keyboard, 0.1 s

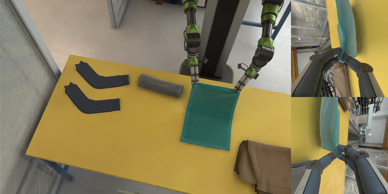R 234 1364 826, 7 44 -90, 4 -90 -43, 0, tips 0 -6 145, 12 2 147, -12 1 147. L 468 1363 769, -62 44 -66, 30 90 32, 0, tips 0 8 146, 12 -3 147, -12 -3 147. Base. Camera 2328, -3 88 47, 100 3 0

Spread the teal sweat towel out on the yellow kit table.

R> d2 f11 w10 L> d3 f11 w11
